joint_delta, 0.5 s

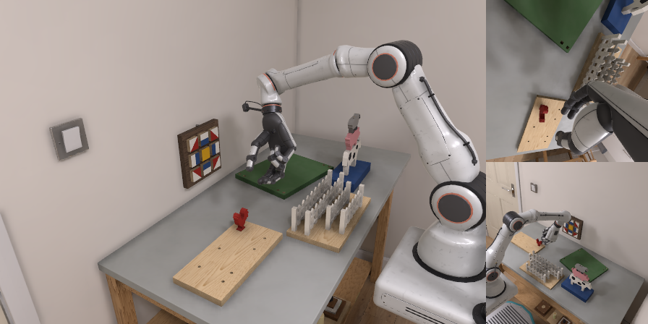R joints 8 29 81 -16 114 57, 606 71 947, -6 87 -50, -45 -47 -76, 41, tips 21 35 177, 33 98 178, 9 98 178, -14 57 94, -30 55 85. Torso joints 413. Base. Camera -3 897 1453, 57 -71 -41, -79 -61 -4

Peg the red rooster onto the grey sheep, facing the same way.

R459564433454602675499t500500500i500500500m500500500r500500499l500500499 B500500500
